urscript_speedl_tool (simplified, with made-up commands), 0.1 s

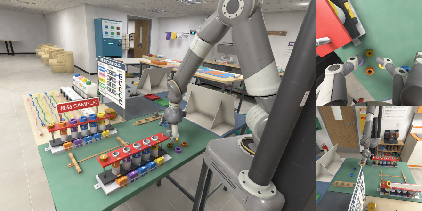R 106 481 765, 0 100 0, -19 0 98, 38, tips 0 -32 176, 30 125 157, 0 30 178, -30 125 157. Base. Camera 1347, 3 37 93, 100 -8 0

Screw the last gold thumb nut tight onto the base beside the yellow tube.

speedl(in_tool([0.000, 0.000, 0.036, 0.00, 0.00, 0.00]), a=5)
rq_move(190)
set_thumb([0.000, 0.000, 0.000])
set_index([0.000, 0.000, 0.000])
set_middle([0.000, 0.000, 0.000])
set_ring([0.000, 0.000, 0.000])
set_base([0.000, 0.000, 0.00])
